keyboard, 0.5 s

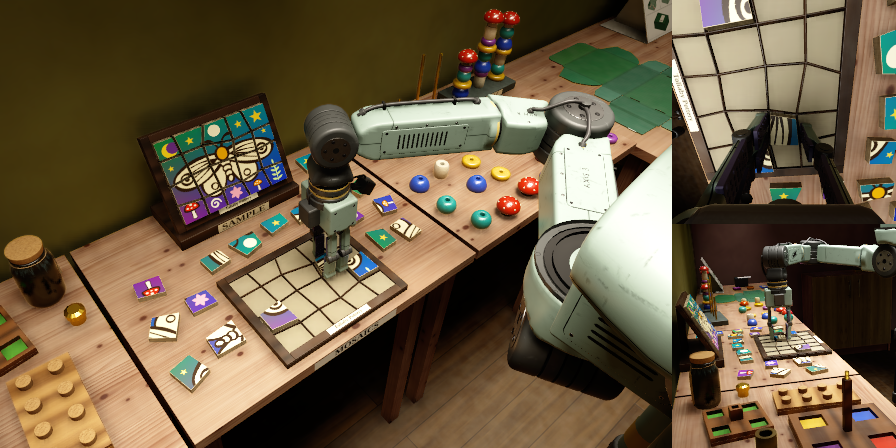R 8 695 654, 0 100 0, -57 0 82, 40. Base. Camera 1418, 2 69 73, 100 -3 0

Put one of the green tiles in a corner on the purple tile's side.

> d13 r17 w43 q3 z8
